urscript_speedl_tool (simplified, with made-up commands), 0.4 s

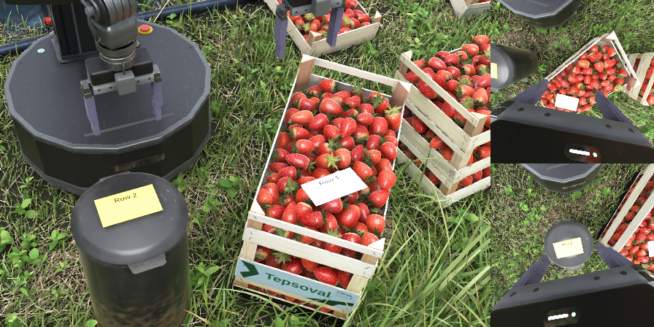R -195 841 887, 0 100 0, 92 0 39, 110. L 160 793 1078, 0 100 0, 92 0 39, 110. Camera 1430, 3 73 68, 100 -4 0

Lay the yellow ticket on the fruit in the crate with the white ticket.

right: speedl(in_tool([0.017, -0.009, 0.000, 0.00, 0.00, 0.00]), a=5)
right: rq_move(0)
left: speedl(in_tool([-0.011, -0.050, 0.020, 0.03, -0.03, 0.18]), a=5)
left: rq_move(35)
